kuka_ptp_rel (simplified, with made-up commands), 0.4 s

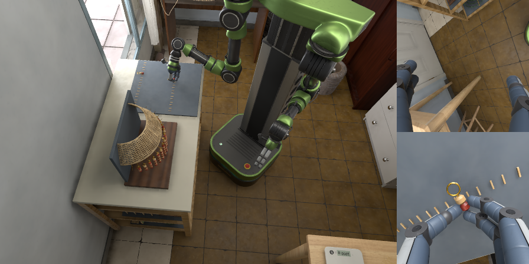R joints 68 -10 122 43 -103 108, 271 -481 53, 4 0 -100, -95 -31 -3, 3, tips 0 -10 144, 12 15 147, -12 7 145. L joints 8 -34 134 0 -108 0, 300 252 22, 52 7 -85, -84 -11 -53, 126, tips 0 75 145, 12 -74 147, -12 -74 146. Torso joints 595. Base. Camera 974 427 1340, -36 -35 -86, -70 71 0

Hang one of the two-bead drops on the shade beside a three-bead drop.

R: PTP_REL {A1 -1.45, A2 -1.18, A3 0.52, A4 10.17, A5 2.84, A6 -8.18}
R: GRIP(0.0)
R: SET_middle({middle_x 0.0, middle_y 1.2, middle_z 0.0})
